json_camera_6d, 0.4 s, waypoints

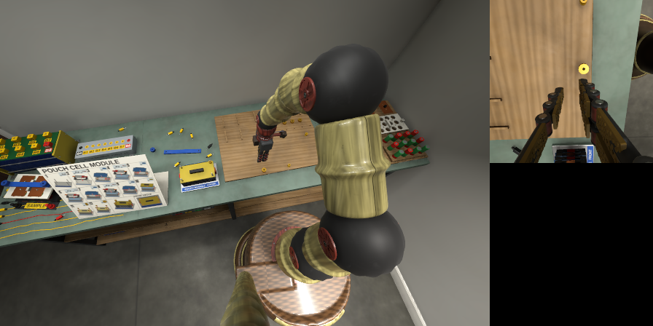R 79 -35 925, -2 45 89, 21 87 -44, 25. Camera 942, 0 -45 -89
{"arm": {"position": [0.079, -0.035, 0.925], "rotation": [0.979, -0.176, 0.107, 0.205, 0.874, -0.441], "gripper": 0.025}}

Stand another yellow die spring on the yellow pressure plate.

{"arm": {"position": [0.237, -0.011, 0.979], "rotation": [0.980, -0.174, 0.093, 0.197, 0.878, -0.436], "gripper": 0.025}}
